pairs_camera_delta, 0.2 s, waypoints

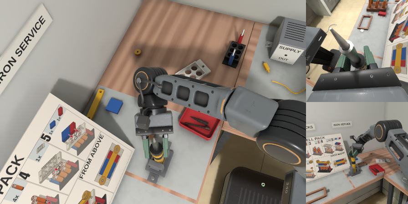R 9 131 659, 7 100 6, -100 7 6, 37. Camera 828, -8 -41 -91

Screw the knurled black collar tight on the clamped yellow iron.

position x=+0 y=+0 z=+0 rotation rx=-0.1 ry=+0.0 rz=+0.2 grip=-9
